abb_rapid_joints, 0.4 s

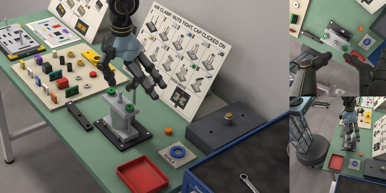R joints 22 24 0 112 1 44 38, 611 -214 221, 0 2 -100, 49 -87 -1, 33, tips 0 -29 176, 30 125 157, 0 27 178, -30 125 157. Torso joints 570. Base. Camera -7 -1116 981, 50 63 -60, 80 -60 4
MoveAbsJ [21.7,23.7,0.0,112.4,1.3,44.0,38.0], vmax, fine, tool0;
g_MoveTo 33.1;
Set_thumb [0.0,-29.3,176.0];
Set_index [30.3,125.0,156.6];
Set_middle [0.0,27.1,177.8];
Set_ring [-30.3,124.6,157.1];
Set_torso [570.3];
Set_base [0.0,0.0,0.0];

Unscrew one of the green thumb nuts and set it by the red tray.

MoveAbsJ [21.9,29.3,-2.0,110.0,1.6,40.8,41.2], vmax, fine, tool0;
g_MoveTo 32.7;
Set_thumb [0.0,-29.2,176.1];
Set_index [30.3,124.9,156.7];
Set_middle [0.0,27.2,177.8];
Set_ring [-30.3,124.5,157.2];
Set_base [-0.1,0.0,0.0];
